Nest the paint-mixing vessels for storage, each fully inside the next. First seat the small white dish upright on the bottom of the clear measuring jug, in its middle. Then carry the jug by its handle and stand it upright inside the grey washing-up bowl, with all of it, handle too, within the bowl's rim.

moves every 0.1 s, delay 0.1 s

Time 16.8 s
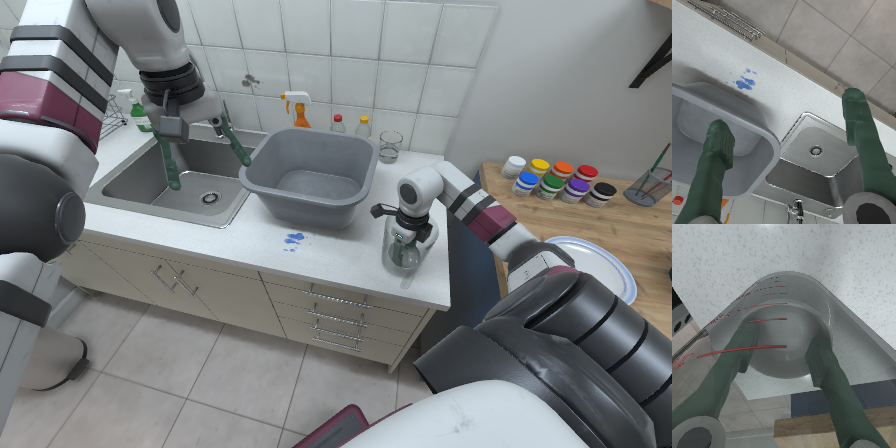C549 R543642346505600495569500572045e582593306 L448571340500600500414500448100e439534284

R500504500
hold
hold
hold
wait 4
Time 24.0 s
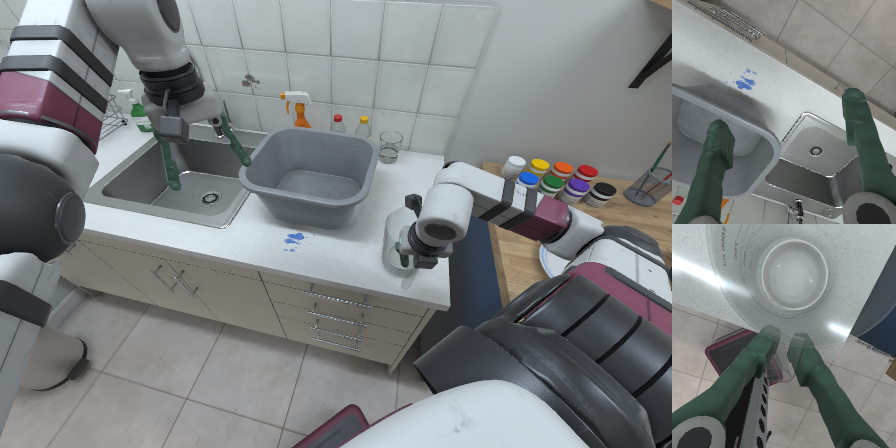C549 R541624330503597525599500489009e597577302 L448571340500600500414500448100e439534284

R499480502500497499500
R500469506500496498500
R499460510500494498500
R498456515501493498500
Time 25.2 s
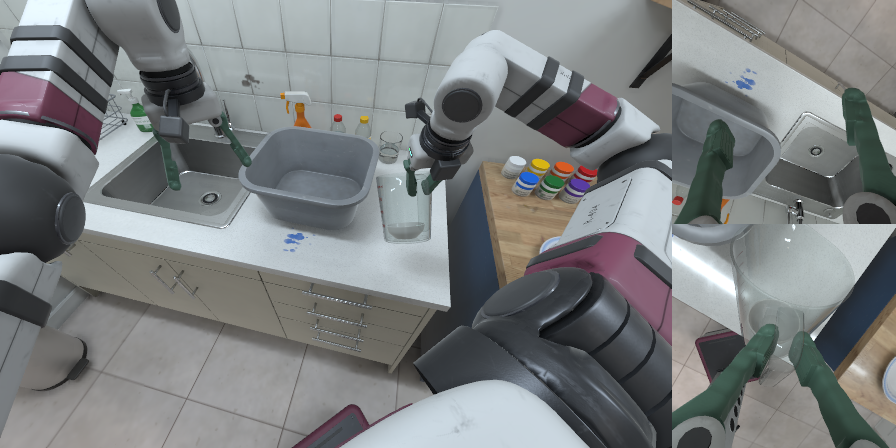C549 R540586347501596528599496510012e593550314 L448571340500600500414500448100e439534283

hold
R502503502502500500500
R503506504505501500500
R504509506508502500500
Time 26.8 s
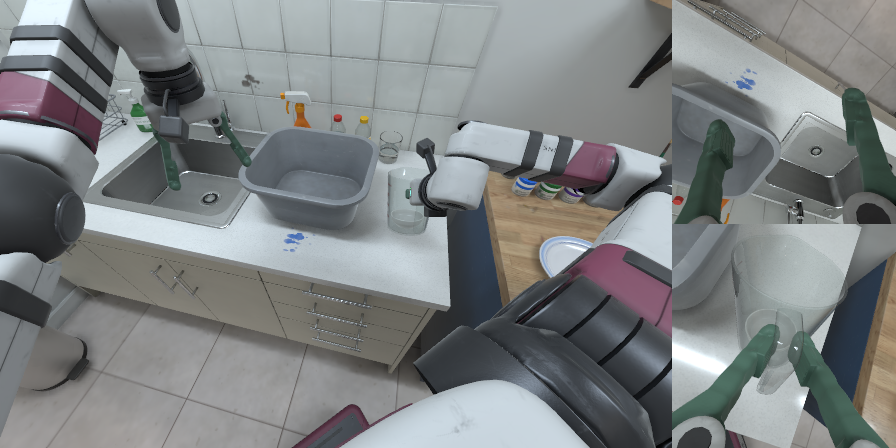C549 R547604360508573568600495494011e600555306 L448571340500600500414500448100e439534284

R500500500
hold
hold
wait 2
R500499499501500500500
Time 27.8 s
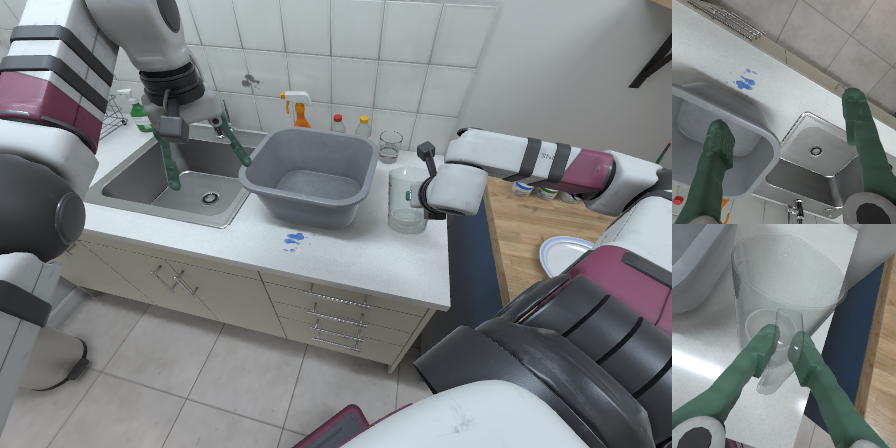C549 R548605360508571570600495494011e600556305 L448571340500600500414500448100e439534284

R500515499
R500513499
R500511499
R500509498
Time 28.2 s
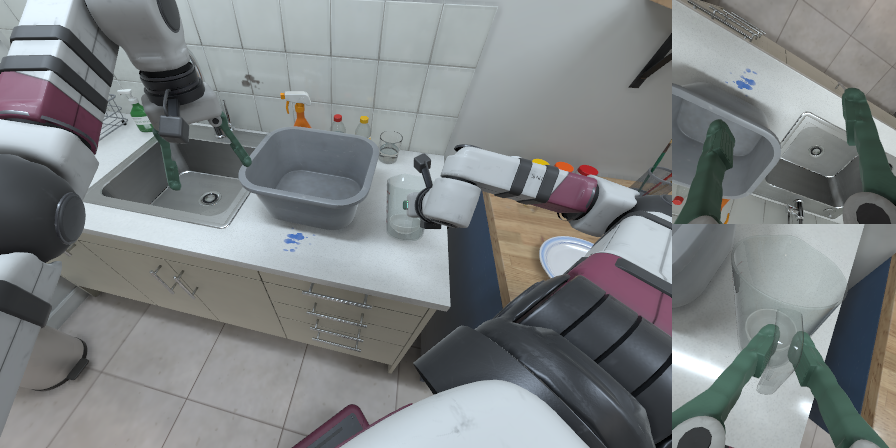C549 R548611360508571570600495493011e600565303 L448571340500600500414500448100e439534284

R500507493
R499506488
R499508485
R500509486
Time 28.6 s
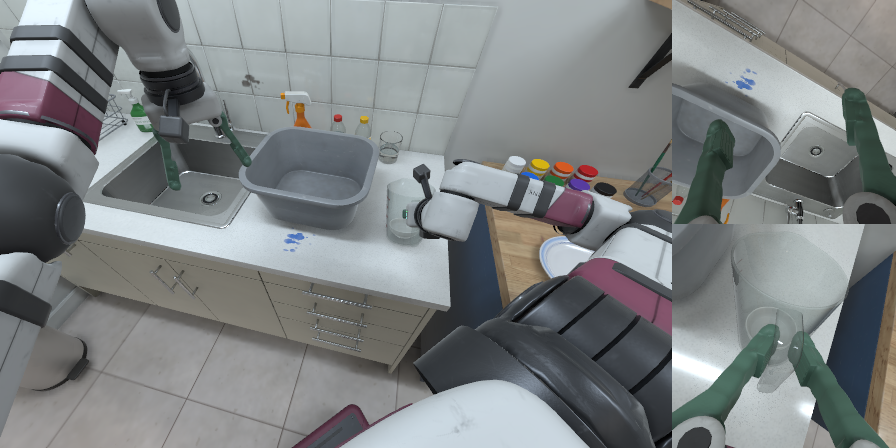C549 R548615357509570571600495493011e600569301 L448571340500600500414500448100e439534284

R500509487
R500509488
R500510489
R499510489
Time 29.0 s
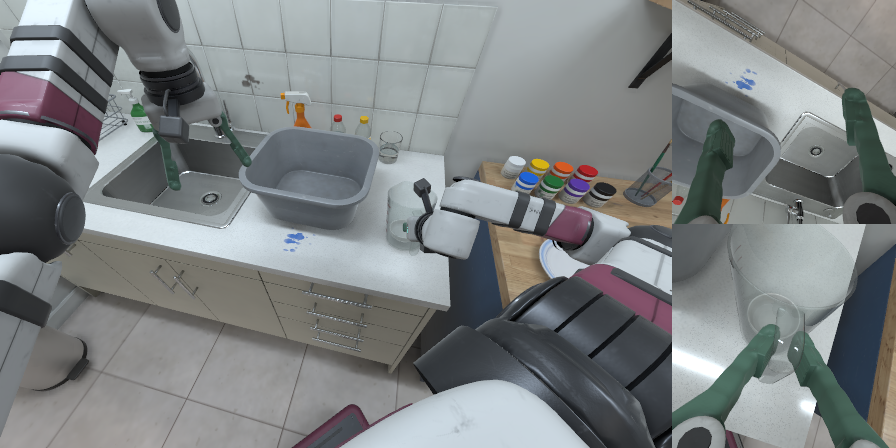C549 R548619351508571570600495493010e601573298 L448571340500600500414500448100e439534284

R499509490
R500508491
R500506493
R499505494
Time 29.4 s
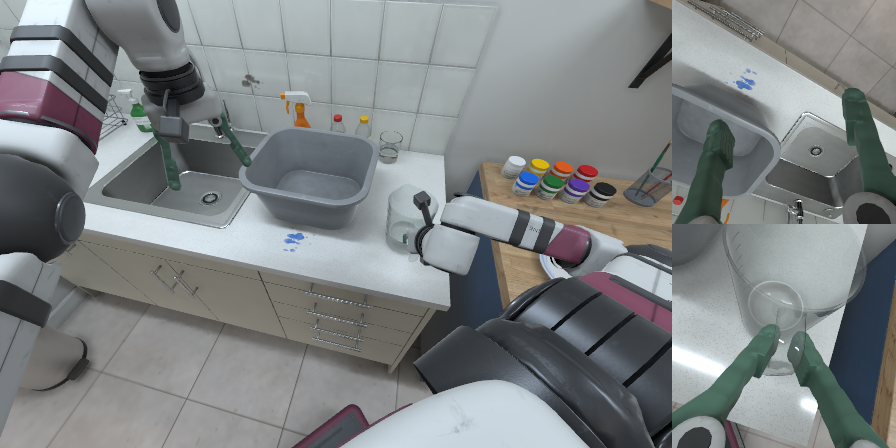C549 R548623347508571570600495493010e601578294 L448571340500600500414500448100e439534284

R499503496
hold
R500500500
hold
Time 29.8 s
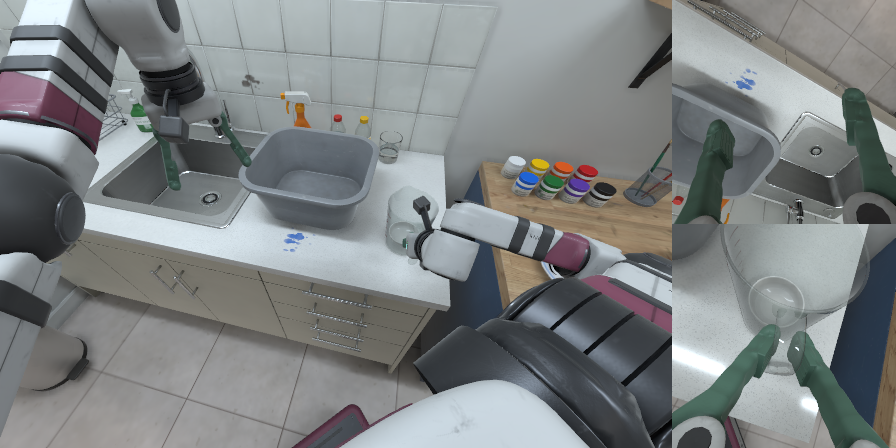C549 R548624346508571570600495493010e601580292 L448571340500600500414500448100e439534284

R500500500499500500538
hold
R499500500500500500500
hold
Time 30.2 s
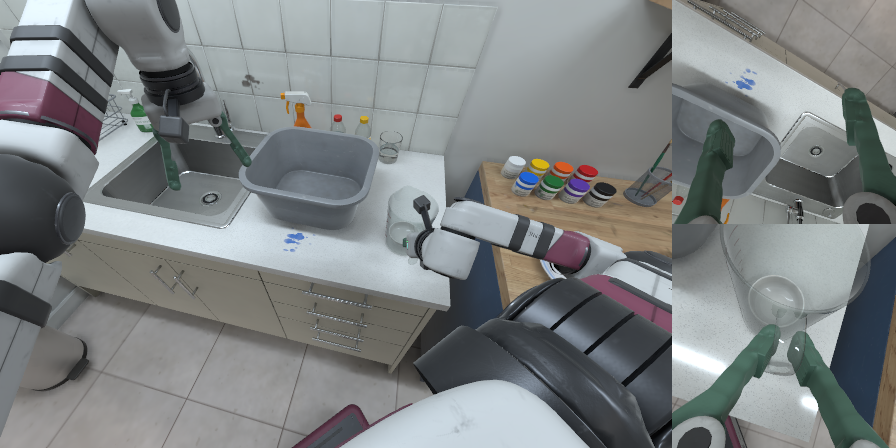C549 R548624346508572569600495493010e601579292 L448571340500600500414500448100e439534284

hold
hold
hold
hold
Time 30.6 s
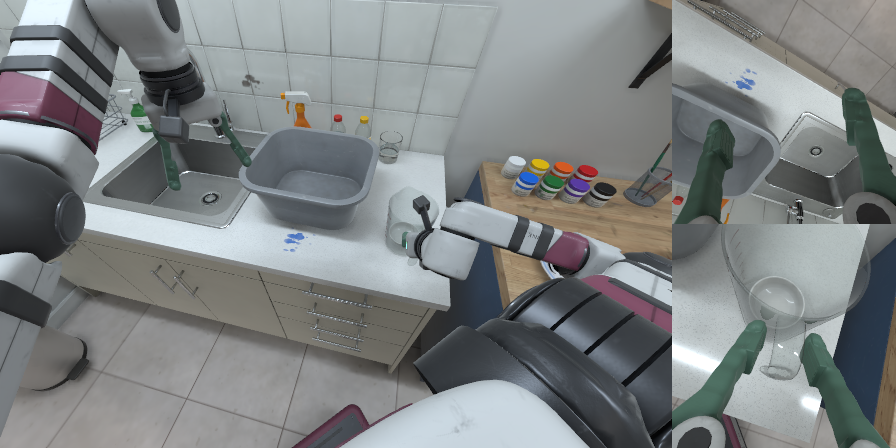C549 R547624346508572569600495493038e601580292 L448571340500600500414500448100e439534284

hold
hold
hold
R500497498497500500500
R500493496494499501500
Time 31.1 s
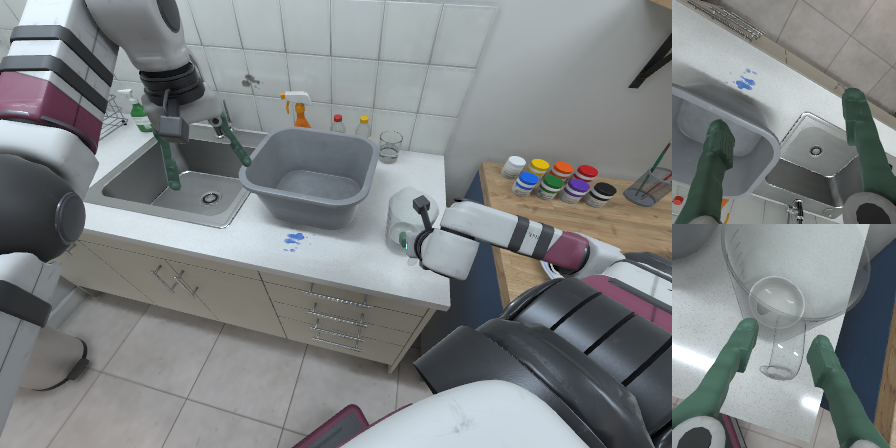C549 R547624346508572569600495493048e601580292 L448571340500600500414500448100e439534284

R501489495491498502500
R501487495489499502500
R500485496488499501500
R500484497487498502500
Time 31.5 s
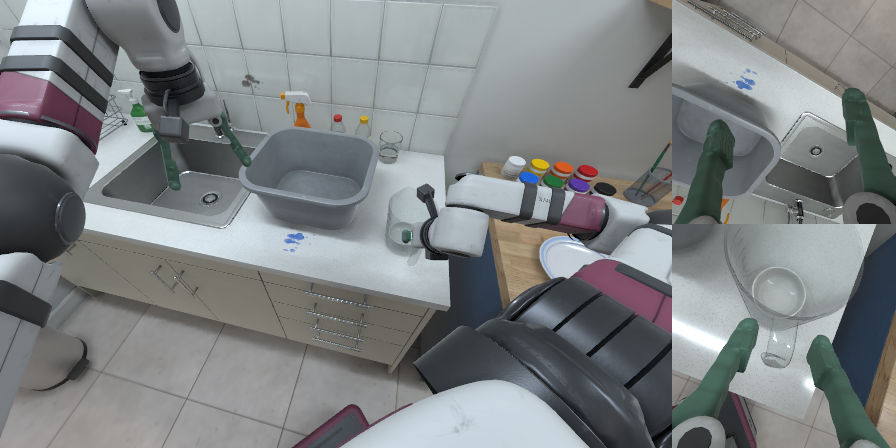C549 R548619344505581558600496496048e602566299 L448571340500600500414500448100e439534284

R500485498487498502500
R500486499488499502500
R500488500490499502500
R500491501493499502500
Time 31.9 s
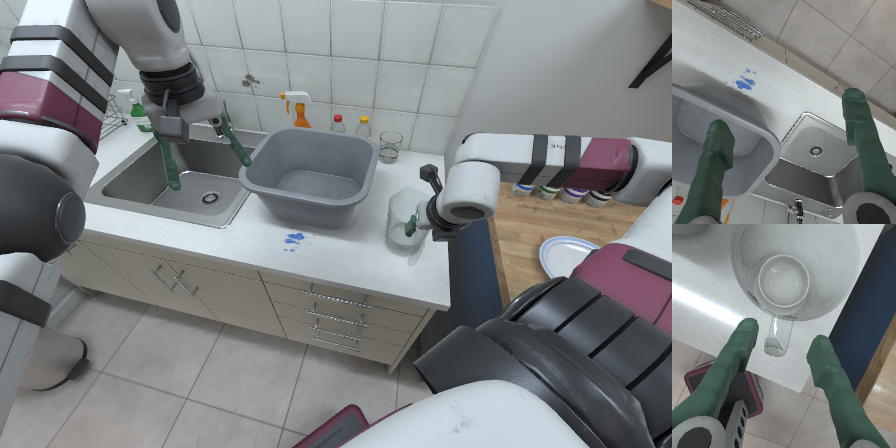C549 R548612343502591542600499498048e602547303 L448571340500600500414500448100e439534284

R500495501496499501500
hold
hold
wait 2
R499499502499495498497
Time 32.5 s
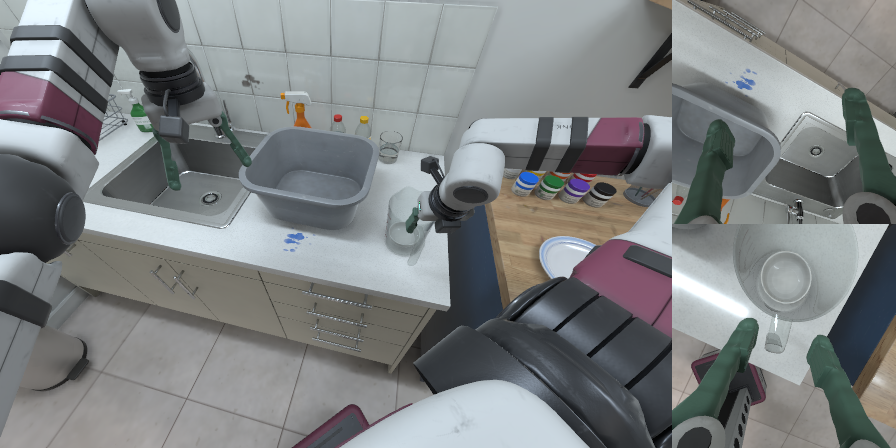C549 R548610344500593537600500500048e601540303 L448571340500600500414500448100e439534284

R498498505498490497492
R497498506498486496500
R497498507498484495488
R498498508497483495500
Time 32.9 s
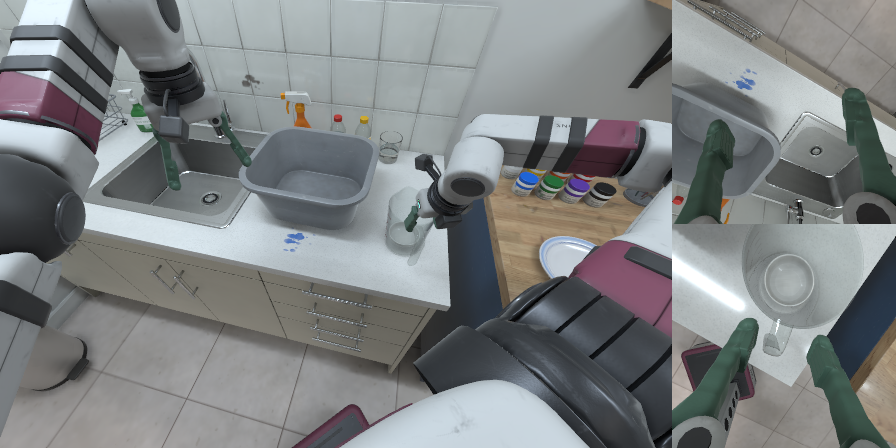C549 R547610345499594535599496513048e601544304 L448571340500600500414500448100e439534284

R498498507496482495489
R498498507497482495500
R499498507497483495495
R499498507497483495500
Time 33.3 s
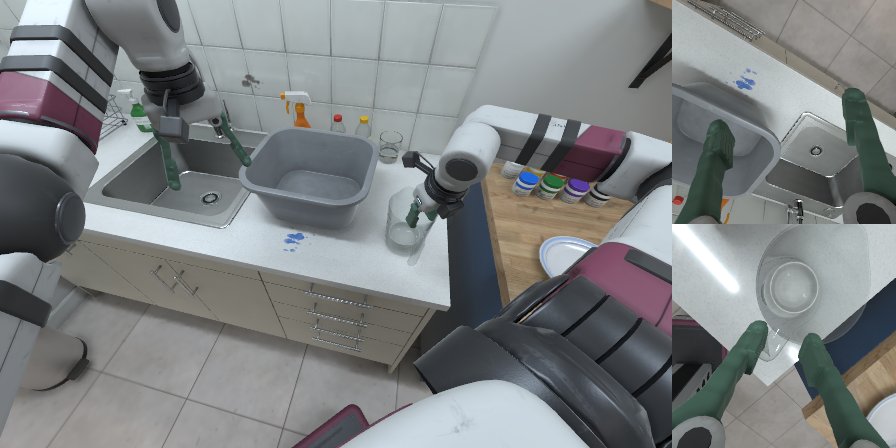C549 R546609349498596530591490540031e600551305 L448571340500600500414500448100e439534284

R499498507497482496495
R499498508497482496500
R500499508497483496496
R500499507497483496500
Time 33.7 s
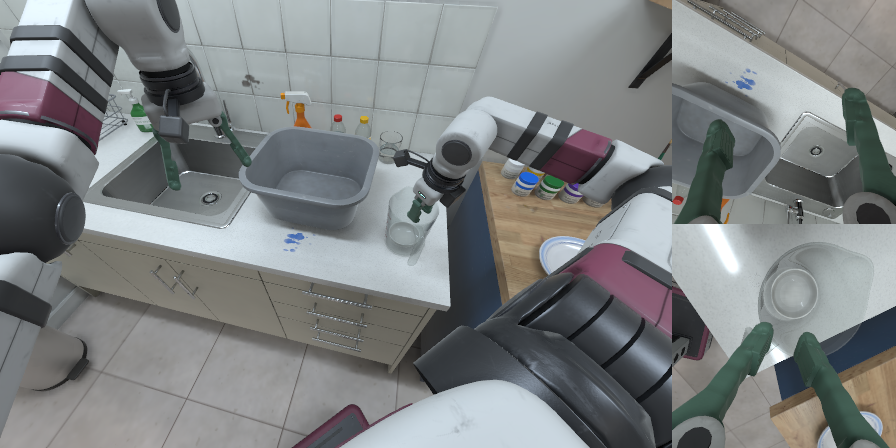C549 R546608352497597524576487563022e598557308 L448571340500600500414500448100e439534284

R500499507497482496500
R500499508497482496500
R500499508497483496500
R500500507497483496500
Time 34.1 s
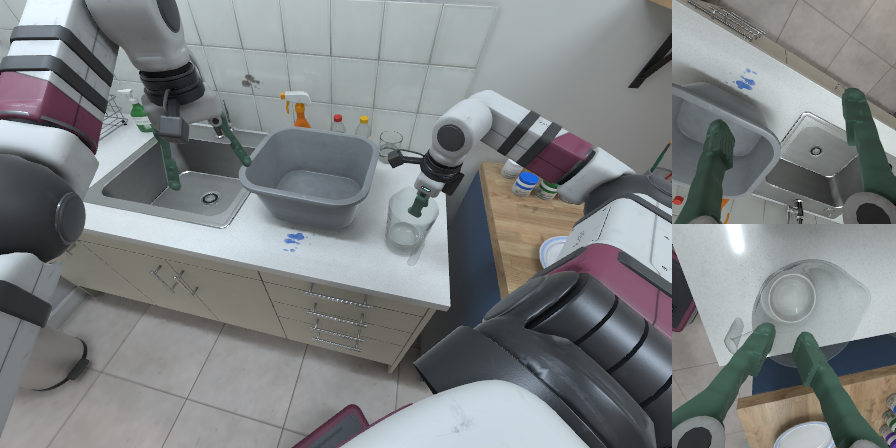C549 R546608356497598517556487582018e595563311 L448571340500600500414500448100e439534284

R501500507496482496500
R501501507496482496500
R501502507497482496500
R501502508497483496500
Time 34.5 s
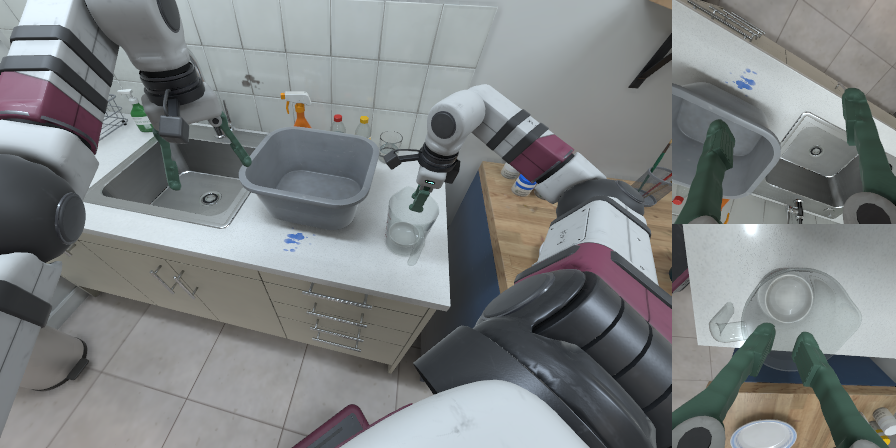C549 R546608359499599511531490595018e590567314 L448571340500600500414500448100e439534284

R501503507497484496500
R501504506497486497500
R501503504498489498500
R500501502499494499500
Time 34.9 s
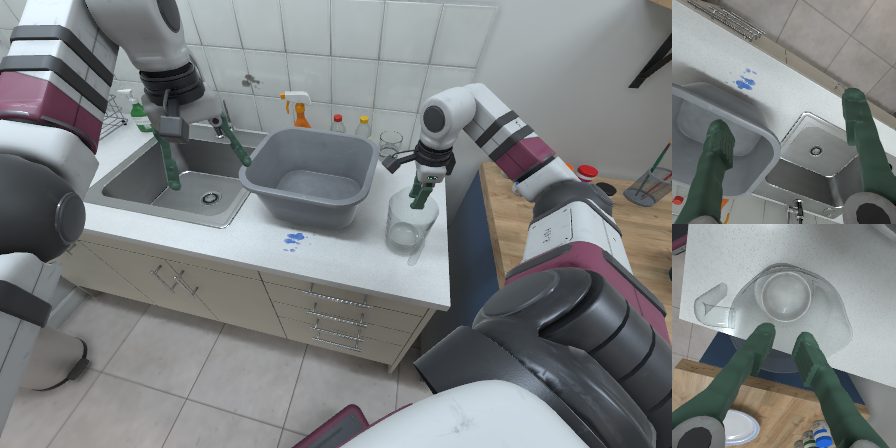C549 R547609362502600506506494600018e585571318 L448571340500600500414500448100e439534284

hold
hold
R500514499499500499500
R500530499498500498500
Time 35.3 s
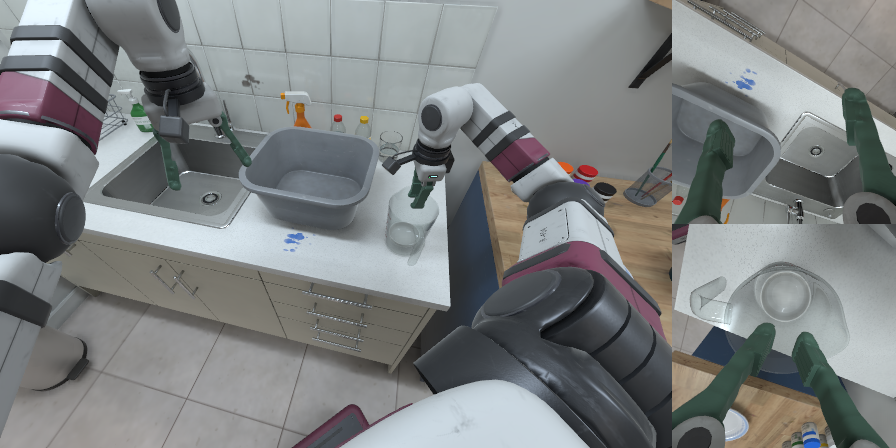C549 R547610363502600505501495600018e584571318 L448571340500600500414500448100e439534284

R500540499497500498500
R500543500497500498500
R500539500
R500532499
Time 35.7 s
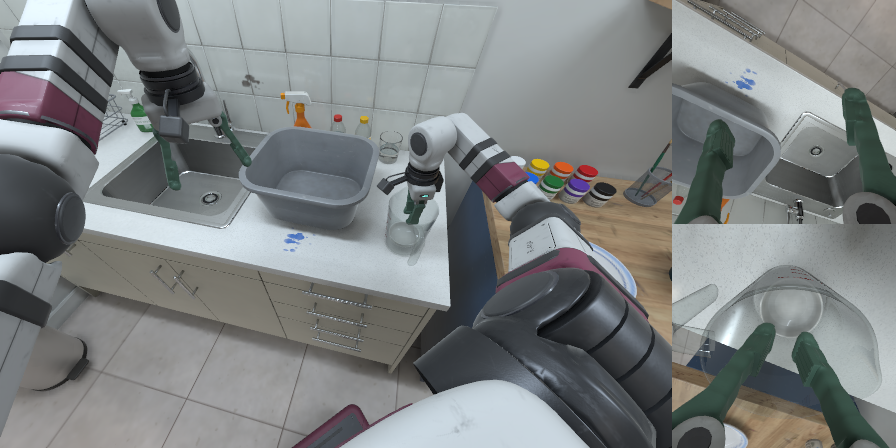C549 R547626363505600500501500600018e580582316 L448571340500600500414500448100e439534284

R500525499
R500520499
R500516500
R500514500
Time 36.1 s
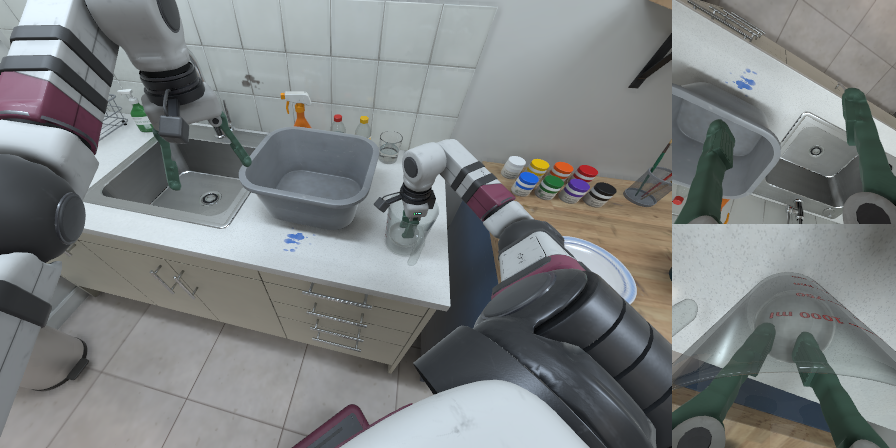C549 R547638362505600500501500600018e578588314 L448571340500600500414500448100e439534284

R500512500
R500510500500500500531
hold
hold
